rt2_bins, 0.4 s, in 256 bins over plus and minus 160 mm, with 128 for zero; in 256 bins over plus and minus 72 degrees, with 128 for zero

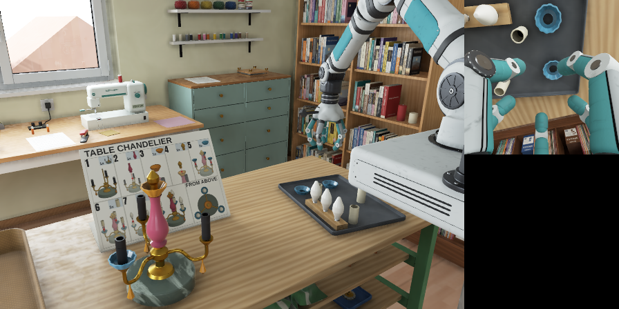R 642 -177 197, -1 1 -100, 38 -92 -1, 70, tips 0 -43 146, 40 -13 146, 26 35 146, -26 35 147, -41 -13 146. Base. Camera -332 748 628, 82 -46 -34, -49 -87 -1

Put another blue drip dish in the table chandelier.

0 140 91 65 128 128 128 142 128 128 128 128 128 128 128 128 128 128 128 128 128 128 128 128 128 128
